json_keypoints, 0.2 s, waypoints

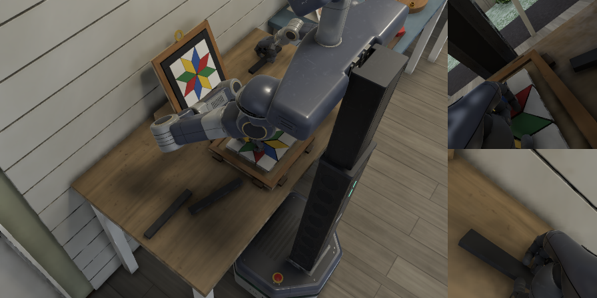R 445 -389 7, 0 0 -100, 100 -4 0, 11, tips 17 28 107, 17 64 108, 6 44 74, -10 40 66, -21 39 60. L 207 52 23, -1 7 -100, 100 0 -1, 25, tips 17 -19 107, 17 -73 108, 6 -45 64, -10 -42 58, -22 -41 53. Base. Camera -289 823 1243, 37 -47 -80, -78 -62 0
{"right": {"points": [445.2, -389.1, 127.0, 429.3, -388.1, 7.1, 460.3, -389.4, 6.9], "thumb": [17.3, 27.9, 106.7], "index": [17.5, 64.4, 108.1], "middle": [6.1, 43.7, 74.3], "ring": [-9.9, 39.8, 66.2], "little": [-21.3, 39.2, 59.9]}, "left": {"points": [208.8, 43.6, 142.7, 229.7, 51.5, 22.7, 185.1, 51.5, 23.3], "thumb": [16.7, -19.3, 106.8], "index": [17.0, -73.2, 108.2], "middle": [6.2, -44.7, 64.4], "ring": [-9.8, -41.8, 57.6], "little": [-21.7, -40.9, 52.6]}, "base": [0.0, 0.0, 0.000]}

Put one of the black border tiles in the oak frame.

{"right": {"points": [445.1, -387.7, 127.9, 430.1, -387.3, 7.9, 459.6, -388.2, 7.8], "thumb": [17.4, 28.2, 106.6], "index": [17.5, 63.3, 107.7], "middle": [6.0, 44.0, 74.0], "ring": [-9.5, 40.0, 66.2], "little": [-21.5, 39.1, 59.3]}, "left": {"points": [209.1, 43.6, 145.5, 231.6, 51.5, 25.5, 183.7, 51.5, 26.0], "thumb": [15.9, -17.1, 106.8], "index": [17.1, -75.4, 108.2], "middle": [6.2, -43.7, 71.4], "ring": [-9.8, -40.8, 61.6], "little": [-21.7, -40.8, 55.6]}, "base": [-0.3, 0.0, 0.000]}
